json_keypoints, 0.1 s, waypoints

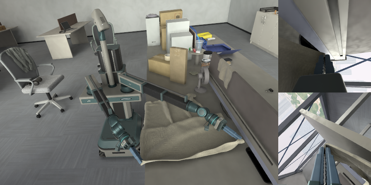R 884 332 64, 76 58 -28, -61 50 -61, 3. L 765 880 81, 76 62 -21, 21 6 97, 3. Camera 1442 432 848, -84 -9 -53, -5 99 -10
{"right": {"points": [792.6, 262.1, 97.9, 891.2, 326.2, 71.3, 877.1, 337.8, 57.1]}, "left": {"points": [673.9, 805.2, 106.0, 767.2, 880.3, 92.3, 762.4, 878.8, 70.3]}}

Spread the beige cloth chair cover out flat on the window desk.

{"right": {"points": [859.3, 272.1, 89.0, 961.0, 326.7, 54.2, 946.0, 339.6, 39.3]}, "left": {"points": [735.7, 805.2, 83.9, 827.5, 880.1, 62.8, 822.7, 878.0, 43.5]}}
